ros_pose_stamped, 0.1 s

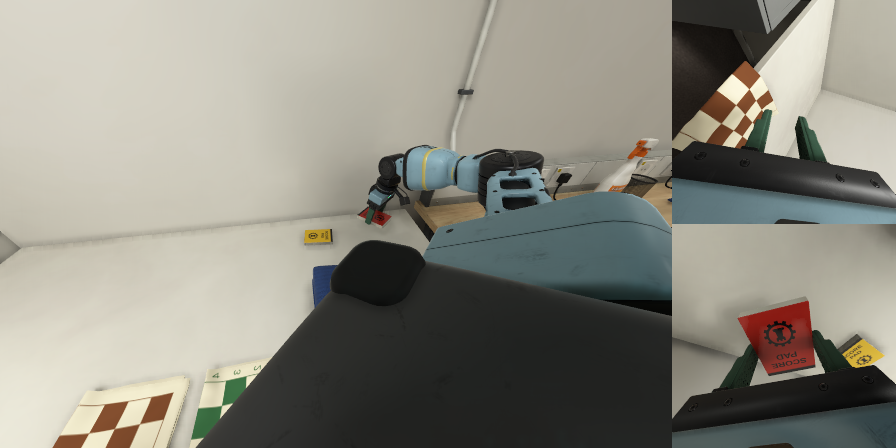R 373 -704 933, 20 0 -98, 7 100 1, 73. L 412 185 981, 87 3 -50, 50 -1 87, 34. Base. Head -55 38. Camera 104 -71 1421, 45 -64 -62, -82 -57 0
right_pose: {position: {x: 0.3727, y: -0.7036, z: 0.9333}, orientation: {x: 0.034, y: 0.994, z: 0.003, w: 0.101}}
right_gripper: {position: 0.0730}
left_pose: {position: {x: 0.4117, y: 0.1848, z: 0.9812}, orientation: {x: 0.610, y: 0.615, z: 0.363, w: 0.343}}
left_gripper: {position: 0.0342}
base: {forward: 0.0000, left: 0.0000, turn_left: 0.000}
head: {pan: -0.961, tilt: 0.665}

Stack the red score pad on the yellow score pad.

right_pose: {position: {x: 0.3923, y: -0.6818, z: 0.9394}, orientation: {x: -0.041, y: 0.994, z: 0.012, w: 0.102}}
right_gripper: {position: 0.0636}
left_pose: {position: {x: 0.4118, y: 0.1846, z: 0.9812}, orientation: {x: 0.610, y: 0.615, z: 0.363, w: 0.344}}
base: {forward: 0.0000, left: 0.0002, turn_left: 0.000}
head: {pan: -0.958, tilt: 0.664}
